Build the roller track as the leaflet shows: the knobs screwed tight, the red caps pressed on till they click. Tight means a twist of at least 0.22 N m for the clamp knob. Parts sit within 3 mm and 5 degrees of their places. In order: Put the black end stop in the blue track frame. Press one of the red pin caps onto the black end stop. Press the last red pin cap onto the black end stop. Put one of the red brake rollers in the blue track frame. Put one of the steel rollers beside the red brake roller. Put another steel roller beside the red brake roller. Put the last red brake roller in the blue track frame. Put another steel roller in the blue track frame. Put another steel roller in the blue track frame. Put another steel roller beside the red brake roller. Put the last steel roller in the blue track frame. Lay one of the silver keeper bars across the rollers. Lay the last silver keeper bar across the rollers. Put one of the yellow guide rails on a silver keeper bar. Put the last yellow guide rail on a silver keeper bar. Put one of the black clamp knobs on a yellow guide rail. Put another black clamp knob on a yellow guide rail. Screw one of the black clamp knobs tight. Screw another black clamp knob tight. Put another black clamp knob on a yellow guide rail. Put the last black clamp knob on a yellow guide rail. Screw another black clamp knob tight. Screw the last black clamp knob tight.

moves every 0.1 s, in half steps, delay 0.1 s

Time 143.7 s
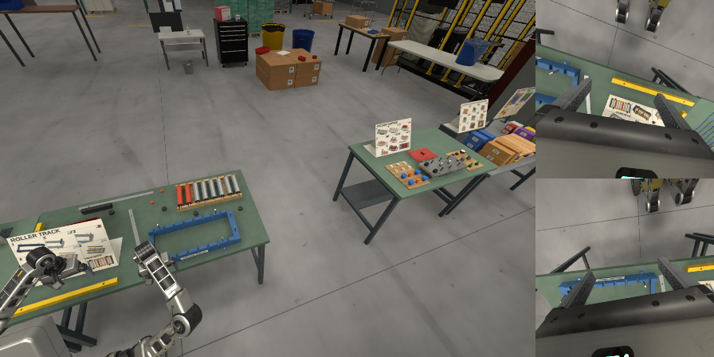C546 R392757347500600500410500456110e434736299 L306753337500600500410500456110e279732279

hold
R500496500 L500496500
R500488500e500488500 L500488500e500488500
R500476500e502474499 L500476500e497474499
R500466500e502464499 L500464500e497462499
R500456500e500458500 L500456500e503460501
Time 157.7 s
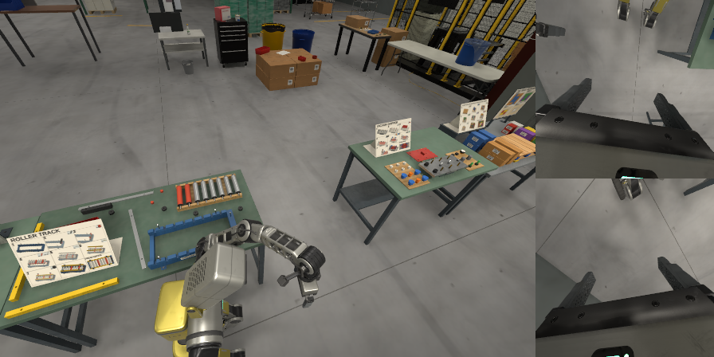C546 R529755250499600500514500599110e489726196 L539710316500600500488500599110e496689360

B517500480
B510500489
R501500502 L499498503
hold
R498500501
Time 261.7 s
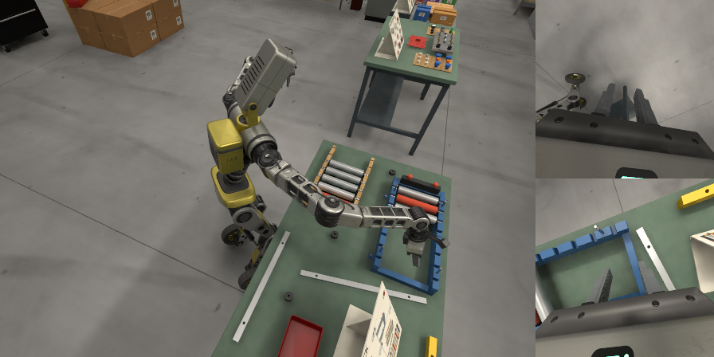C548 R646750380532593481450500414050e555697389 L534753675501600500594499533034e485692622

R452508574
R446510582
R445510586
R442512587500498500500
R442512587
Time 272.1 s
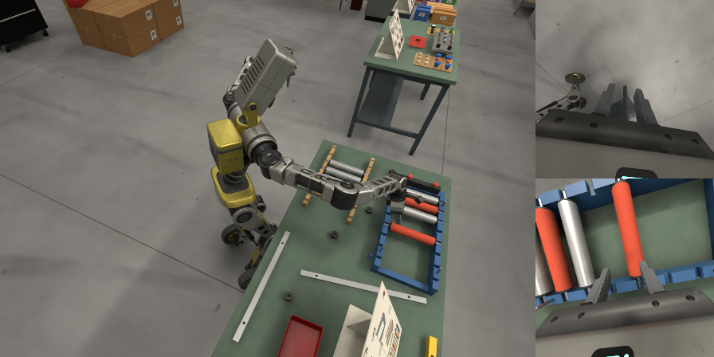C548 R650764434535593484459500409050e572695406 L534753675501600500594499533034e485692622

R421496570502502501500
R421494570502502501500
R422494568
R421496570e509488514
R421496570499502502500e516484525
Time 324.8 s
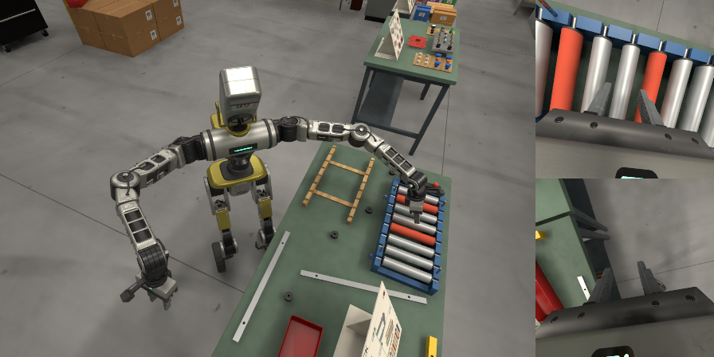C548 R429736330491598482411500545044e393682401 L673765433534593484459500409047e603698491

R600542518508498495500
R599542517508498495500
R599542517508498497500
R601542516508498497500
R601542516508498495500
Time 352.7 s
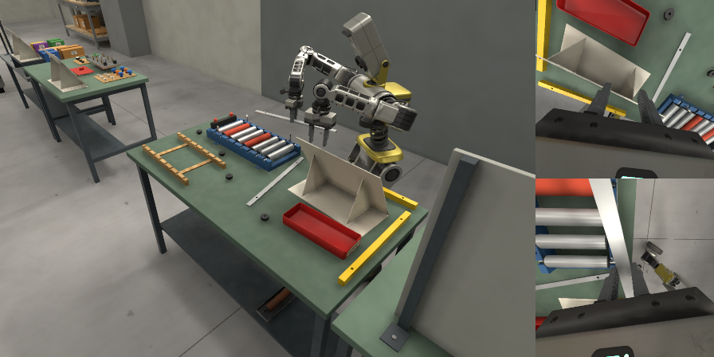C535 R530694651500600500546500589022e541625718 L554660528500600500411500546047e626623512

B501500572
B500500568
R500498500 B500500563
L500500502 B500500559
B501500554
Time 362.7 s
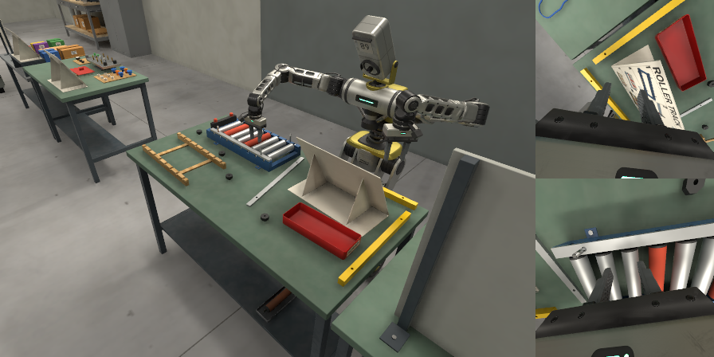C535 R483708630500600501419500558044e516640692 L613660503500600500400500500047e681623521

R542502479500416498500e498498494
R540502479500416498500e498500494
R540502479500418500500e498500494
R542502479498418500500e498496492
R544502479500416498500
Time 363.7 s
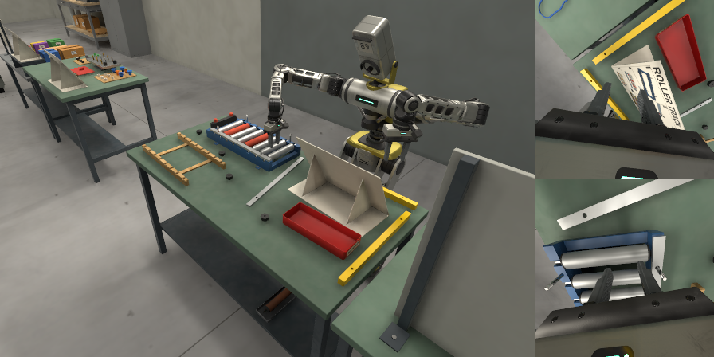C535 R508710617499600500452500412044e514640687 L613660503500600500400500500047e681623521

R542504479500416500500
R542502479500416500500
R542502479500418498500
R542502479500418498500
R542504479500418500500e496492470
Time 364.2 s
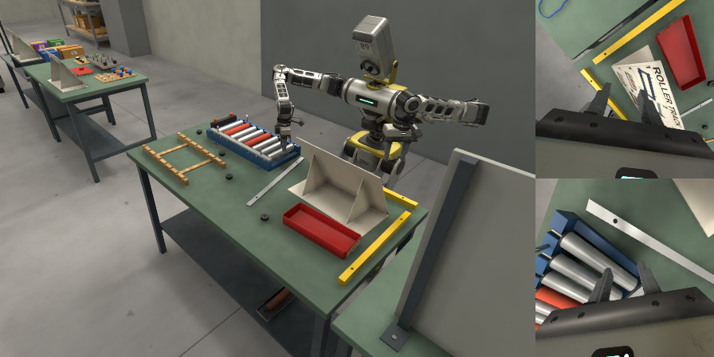C535 R518710612500600500522500402044e513639682 L613660503500600500400500500047e681623521

R538504481500422500500
R534506482500430500500
R528514486500446498500
R518516490500464498500
R508512494500482500500
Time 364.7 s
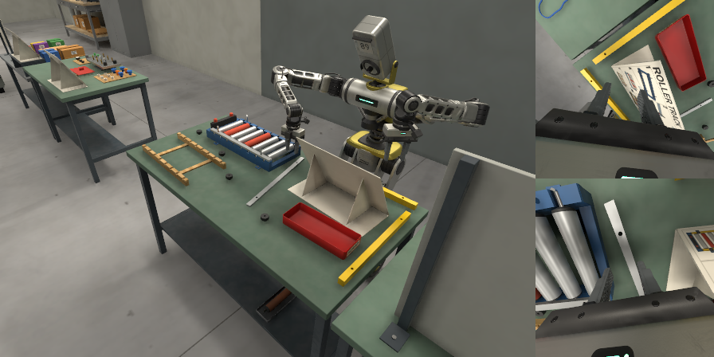C535 R529713607500600500581500441044e512639674 L613660503500600500400500500047e681623521

R502508498
hold
R500502500
hold
hold
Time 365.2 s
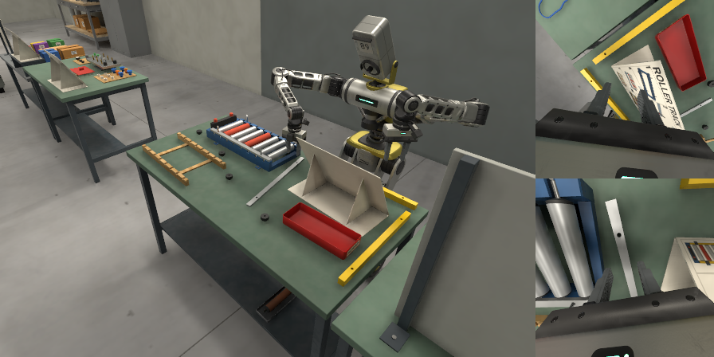C535 R530714606500600500583500445044e512639673 L613660503500600500400500500047e681623521

hold
R490506486
R478514470
R469520456
R461524445
R459526439e503508442
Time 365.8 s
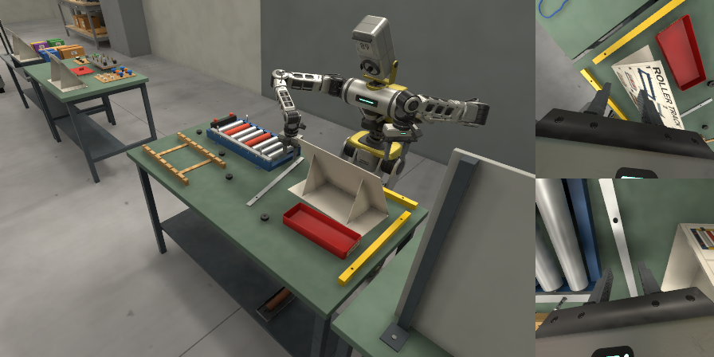C535 R523718597500600500583500445044e511642665 L613660503500600500400500500047e681623521

R459528439
R459526441
R461528443
R469532454
R476536466
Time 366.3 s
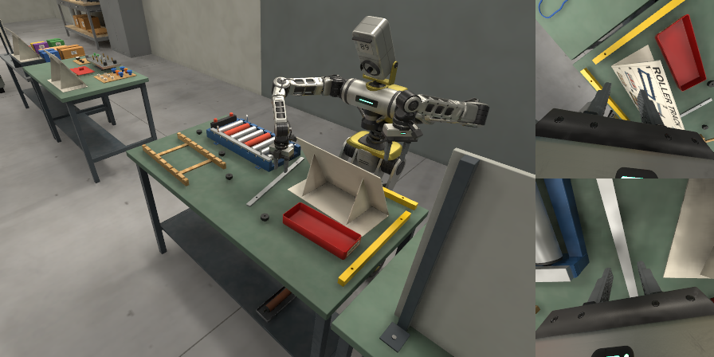C535 R512727582500600501583500445044e513647649 L613660503500600500400500500047e681623521

R486538480
R494538492
R498530498
R500520500
hold
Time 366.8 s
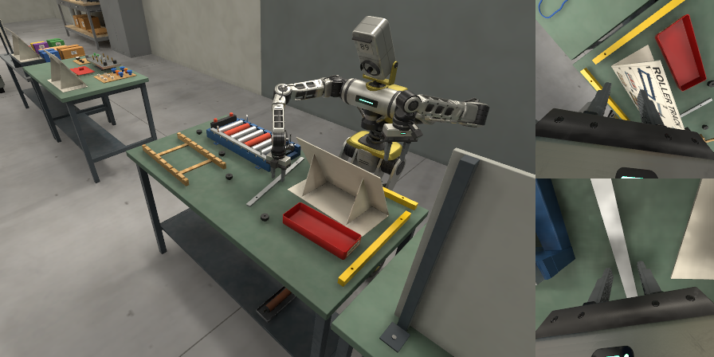C535 R511735579500600500583500445044e515652645 L613660503500600500400500500047e681623521

hold
hold
R500500502500500500460
R500500500500500500460
R500500500500500500474
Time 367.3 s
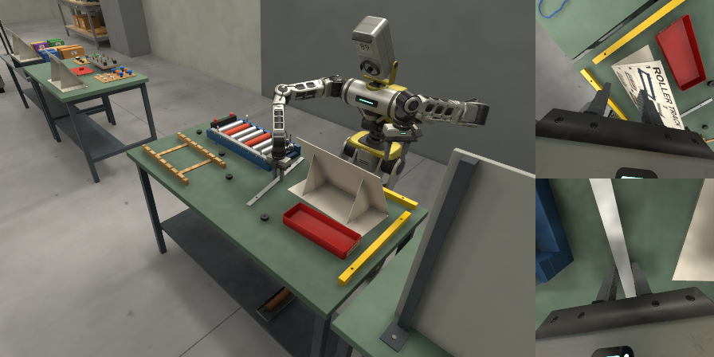C535 R511736579500600500583500445021e515653645 L613660503500600500400500500047e681623521

hold
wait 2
R500480500
R500458504500502500500
R498436514498508500500
R498422528500514500500
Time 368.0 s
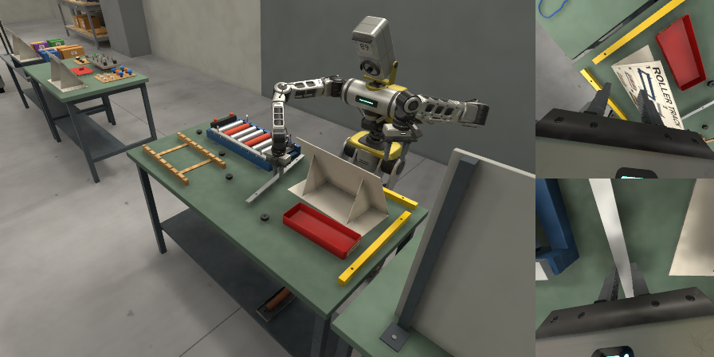C535 R510728580500600500582500443022e514648648 L613660503500600500400500500047e681623521

R497416544500522500500e491448554
R497420560500528500500
R495424570500532498500
R493430576502536498500
R493446586502540500500
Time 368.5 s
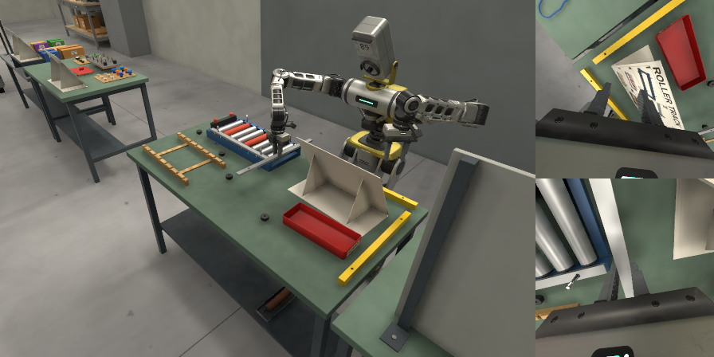C535 R509706597500600500563500422022e512637668 L613660503500600500400500500047e681623521

R495462594500544500500
R493480602500548500500
R493492606502550498500
R492498608502550498500e531516604
R492500608502552500500
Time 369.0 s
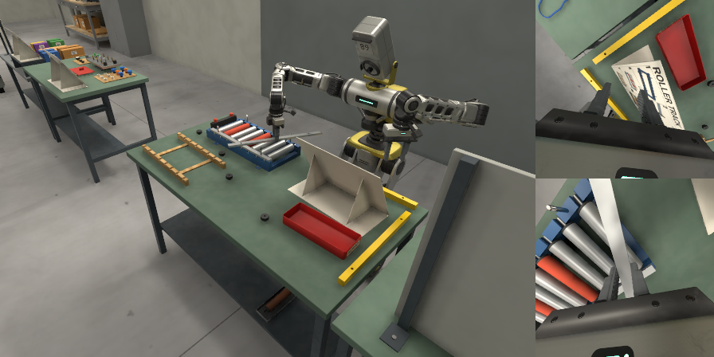C535 R507701625500600500521500402022e517639696 L613660503500600500400500500047e681623521

R492500608500552500500
R492500610500550498500
R490498610502550498500
R490498608502552500500
R492500608502552500500
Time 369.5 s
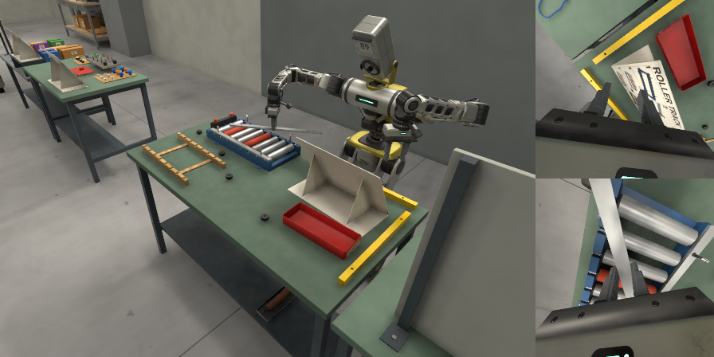C535 R505701652500600500477500403022e529648717 L613660503500600500400500500047e681623521

R492502610502552500500
R491502606500550500500e571550545
R489502600500546500500e564538535
R489506580502538500500e548518525
R487508556502528500500e528500514
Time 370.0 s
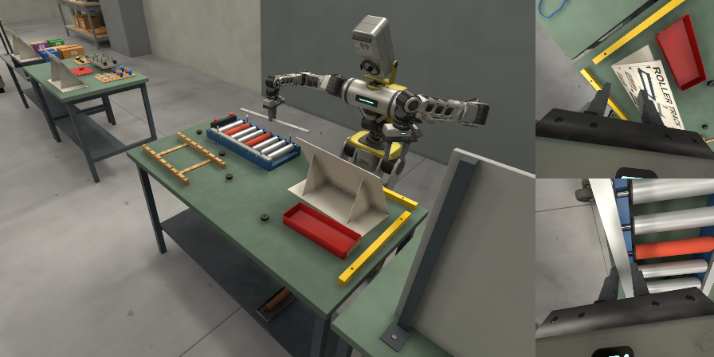C535 R502702682500600499433499426022e552661733 L613660503500600500400500500047e681623521

R488508528502514500500e510492506
R490510508
R494508500500500500500
R498504498
R500502500
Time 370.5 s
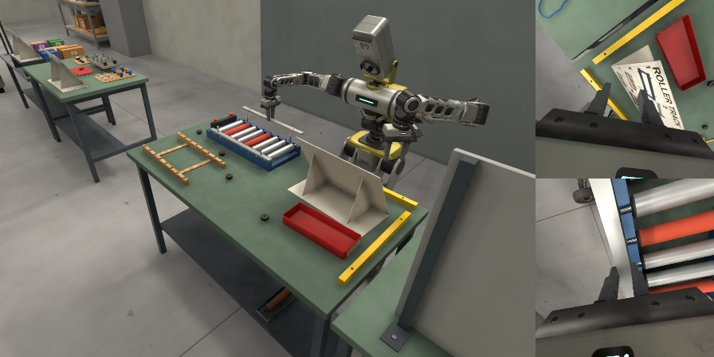C535 R500705685500600500428500431022e553660734 L613660503500600500400500500047e681623521

hold
hold
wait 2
R494498494
R488500490
R486502486
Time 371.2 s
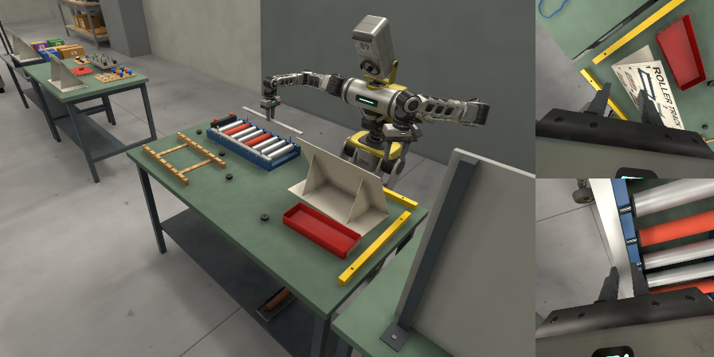C535 R500705685500600500428500430022e552660734 L613660503500600500400500500047e681623521

R484504484
R488504488500498500500
R492504494
R496506496
R498508498
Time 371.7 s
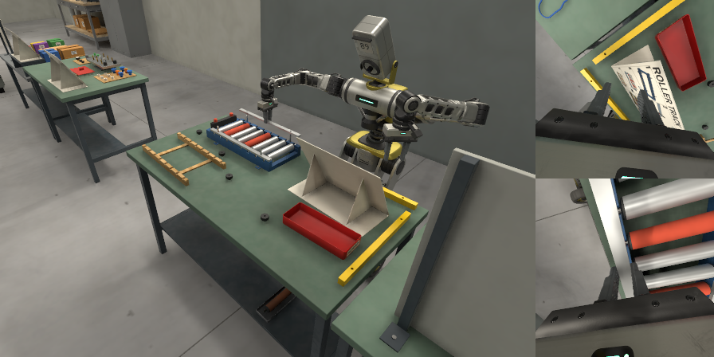C535 R496707682500600500429500430022e548658732 L613660503500600500400500500047e681623521

R500508500
R500510500
R500508500
R500506500
hold
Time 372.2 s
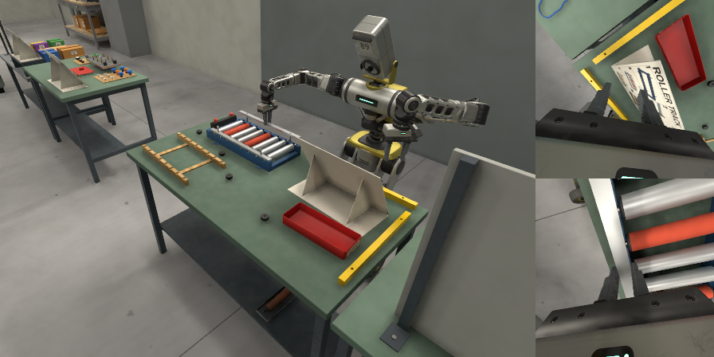C535 R496710682500600500429500430022e548658732 L613660503500600500400500500047e681623521

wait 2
R500498500
R500500500
R500504500
R500508500
R500510500
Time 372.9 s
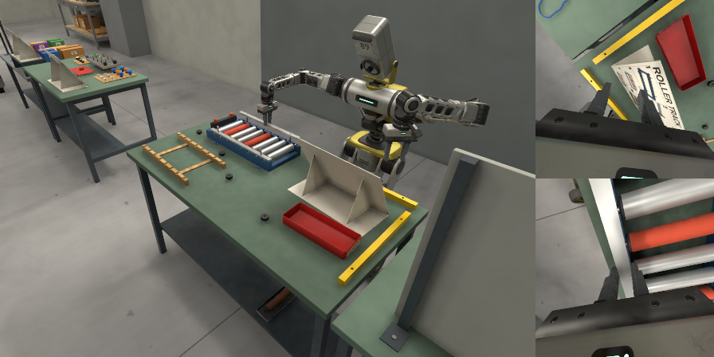C535 R496711682500600500429500430022e548658732 L613660503500600500400500500047e681623521

R500510500
hold
hold
R500500500504500504500
hold
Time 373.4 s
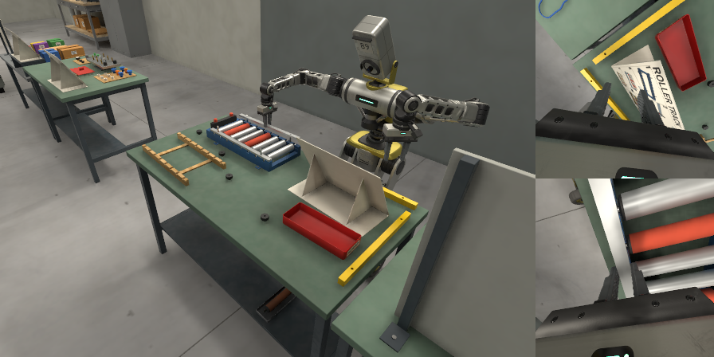C535 R496713682501600499429500430022e548657732 L613660503500600500400500500047e681623521

hold
R500496500
R500492500504500504500
R500490500
R498490500
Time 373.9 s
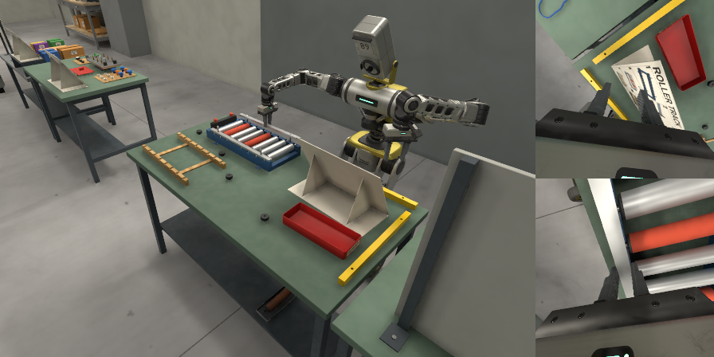C535 R496712682498600502429500430022e548657732 L613660503500600500400500500047e681623521

R496490502
R496492500502500502500
R496494500e498506498
hold
R496498502
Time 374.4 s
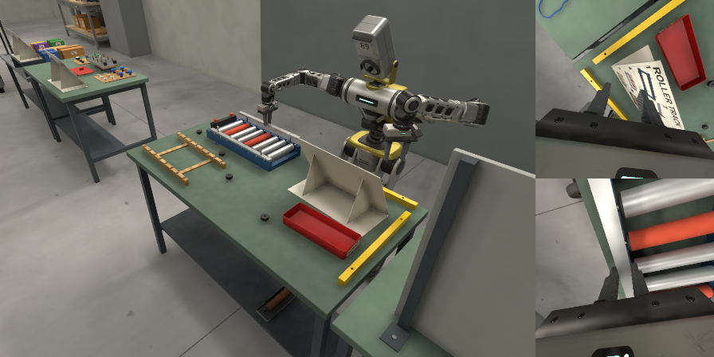C535 R496710682498600503429500430022e547658732 L613660503500600500400500500047e681623521

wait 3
R498498500
hold
R500498500502500502500
hold
R502498500
hold
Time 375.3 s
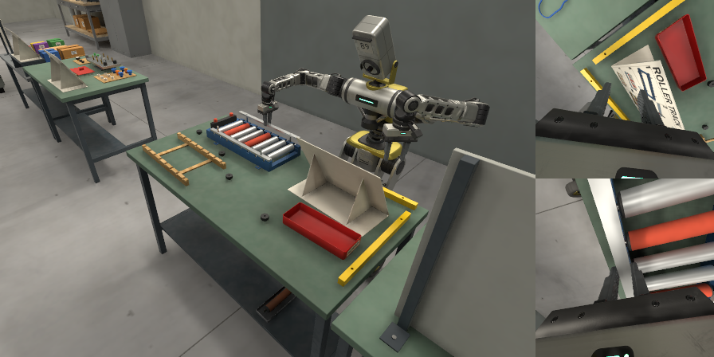C535 R496710682497600503429500430022e548658732 L613660503500600500400500500047e681623521

hold
hold
R500500500
R500504500
R502508500500500502500
R502508500
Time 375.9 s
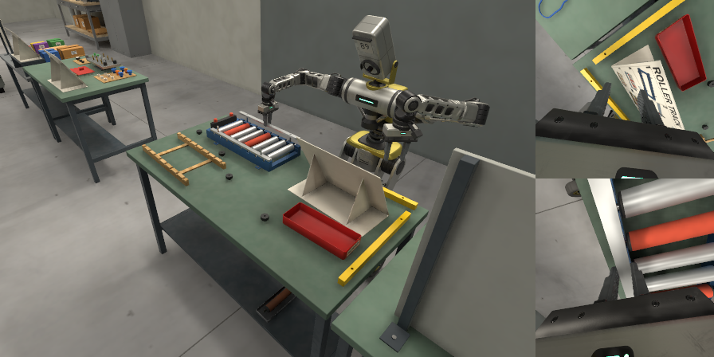C535 R496711682497600504429500430022e548658732 L613660503500600500400500500047e681623521

R502506500
R500504500
hold
hold
hold
R500510500
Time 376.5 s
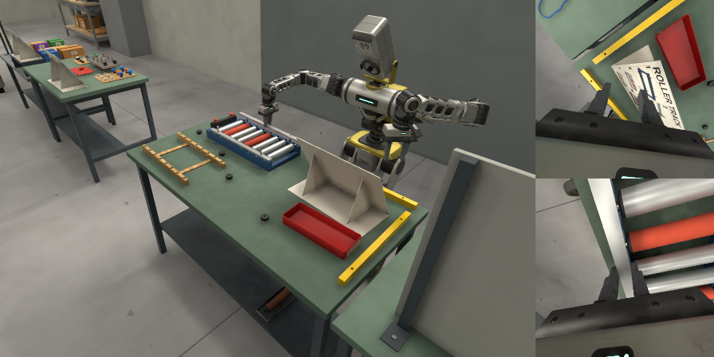C535 R496713682496600504429500430022e548658732 L613660503500600500400500500047e681623521

R500520500
R500526500
R498526500
R500522502
R500514502
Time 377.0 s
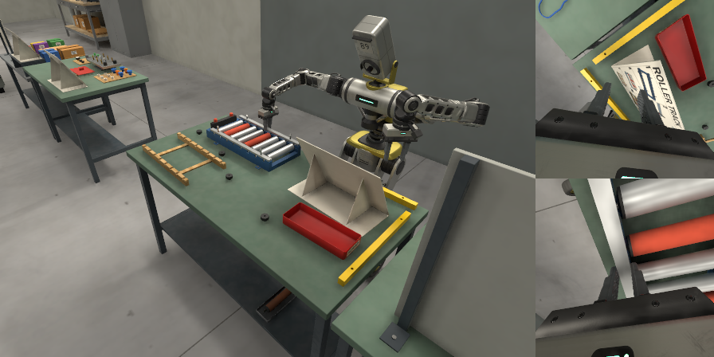C535 R496719682496600503429500430022e548657732 L613660503500600500400500500047e681623521

R500506500
R500500500502500500500
hold
hold
R500502500500500500514
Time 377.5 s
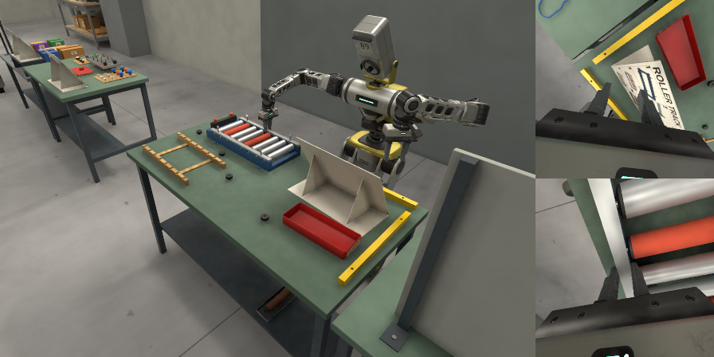C535 R496721682497600503429500430022e547657732 L613660503500600500400500500047e681623521

R500502500500500500512
hold
hold
R500500500
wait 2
R500480500
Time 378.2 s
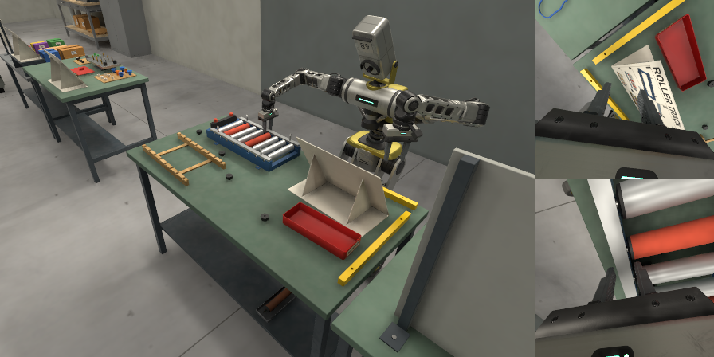C535 R496721682497600503429500430034e547657732 L613660503500600500400500500047e681623521

R500458498500498500500e504506502
R506448488500492500500e502510500
R514450474500482500514
R527462454500466500500
R539478437500450498500
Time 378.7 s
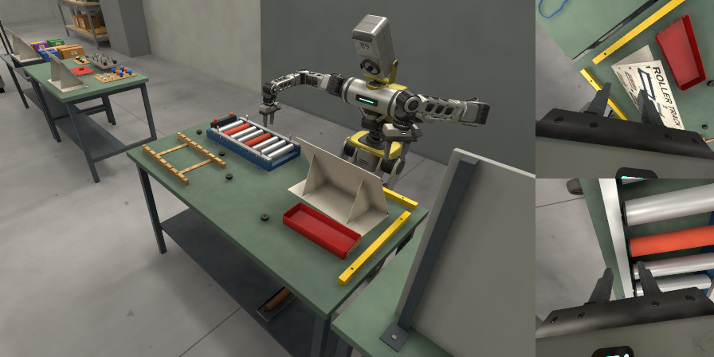C535 R498709678496600503437500422048e547658731 L613660503500600500400500500047e681623521

R549490421500438498500
R555498411500430498500
R557502407498428498500
R557504407498430498500
R555502409500430498500
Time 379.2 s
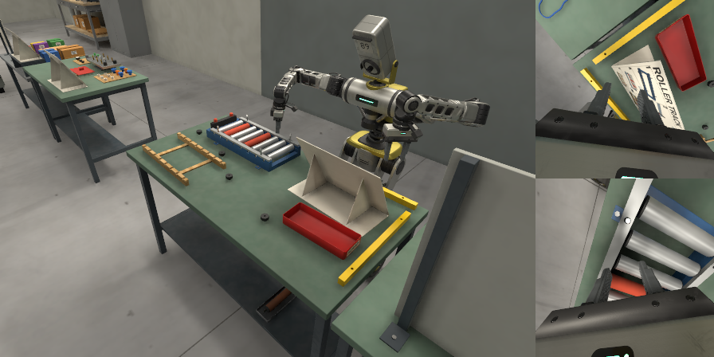C535 R514708652496600500502500400048e534650722 L613660503500600500400500500047e681623521

R555502409500428498500
R557502407498428498500
R559502409498428498500e443466405
R565502417500430498500e451462401
R571502425500430500500
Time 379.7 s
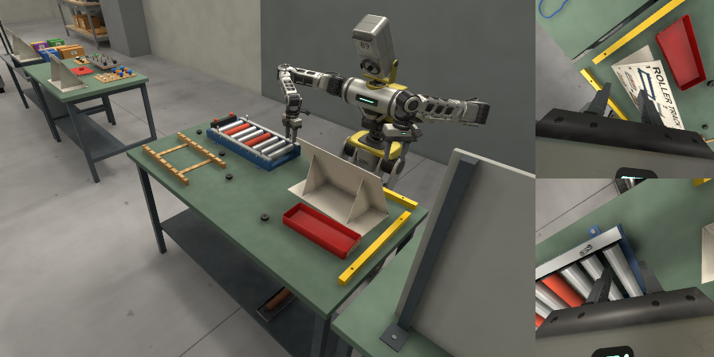C535 R531709627498600499565500424048e517641697 L613660503500600500400500500047e681623521

R581502435500428500500
R589502441500428498500
R591502445500430498500e488482386
R593502447500430498500e498482382
R595502449500430498500e510488376
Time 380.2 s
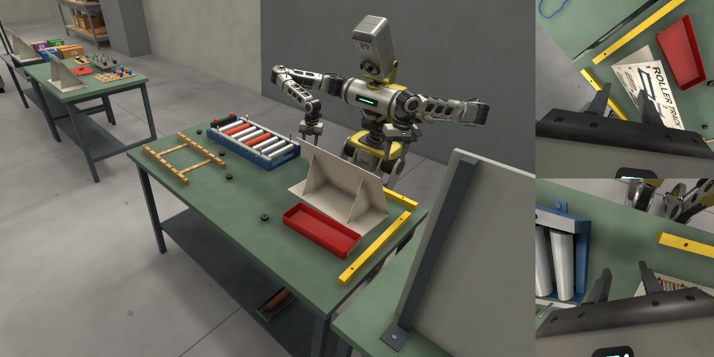C535 R553709612499600499597501477048e512637672 L613660503500600500400500500047e681623521

R595502449500428498500e520494376
R595502449500428498500
R593502449500430500500
R589504451500434500500
R581508455500440500500
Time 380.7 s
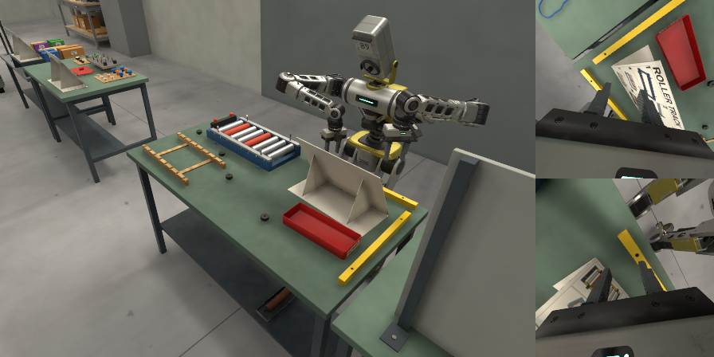C535 R581710597500600500587500550048e522636632 L613660503500600500400500500047e681623521

R560512467500454500500
R540514479500468498500
R520512488498484498500
R506510496
R500506498500500500500
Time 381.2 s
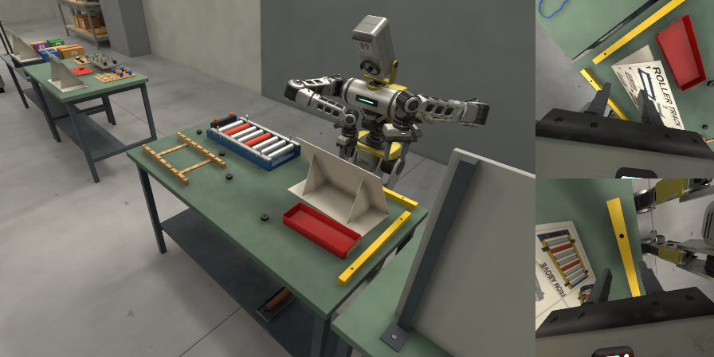C535 R591713591500600500571500571048e529638621 L613660503500600500400500500047e681623521

R500502500
hold
hold
hold
R514504486
R532510470e535502462
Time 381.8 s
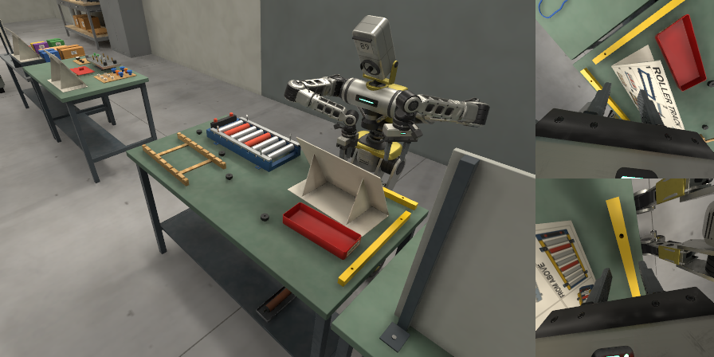C535 R592714591500600500571500571048e529639621 L613660503500600500400500500047e681623521

R549514457
R555518447
R561518443
R561518445498498500500
R557522449
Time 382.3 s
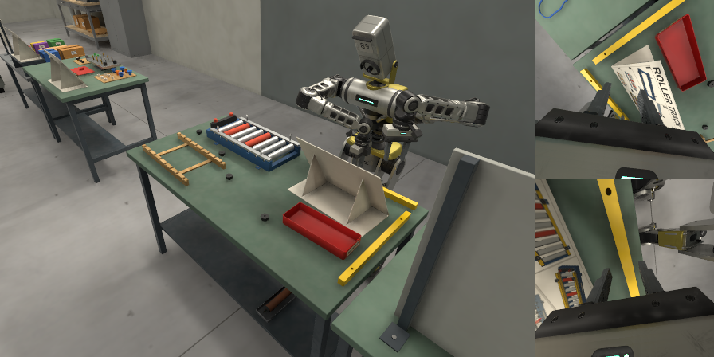C535 R606718577500600501571500571048e542642608 L613660503500600500400500500047e681623521

R549528455
R534536466
R518542482
R508546494
R502544498
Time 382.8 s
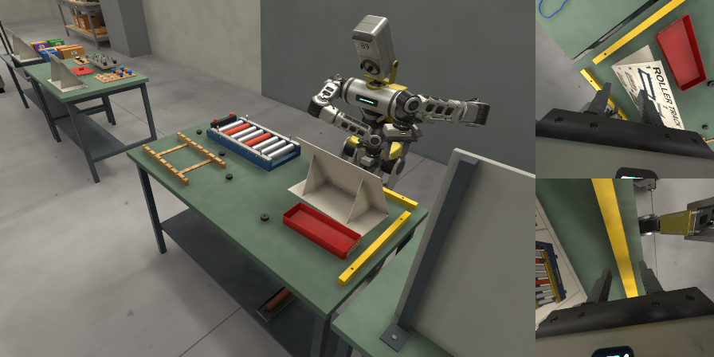C535 R616729568500600500570500571048e556651600 L613660503500600500400500500047e681623521

R500534500
R500524498
R500512500
hold
hold
